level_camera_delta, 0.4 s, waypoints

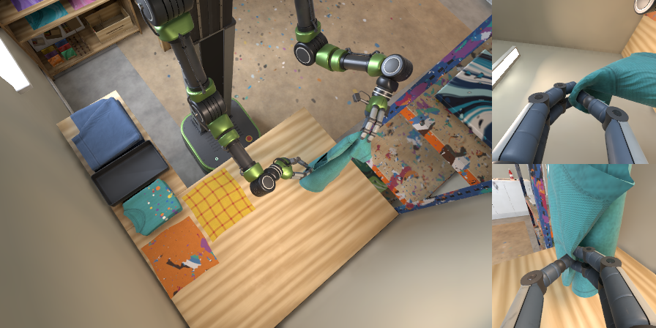R 334 1148 343, 94 34 11, 17 -15 -97, 0, tips 0 -7 145, 12 4 147, -12 1 146. L 440 843 361, -40 0 -92, -1 100 1, 0, tips 0 8 145, 12 -3 148, -12 -1 147. Base. Camera 1399, 7 95 30, 100 -7 0

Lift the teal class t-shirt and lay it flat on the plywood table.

R452437453447516513500t500526484i500477488m500481488 L548516530508465499500t500473484i500524487m500520489 B500500500
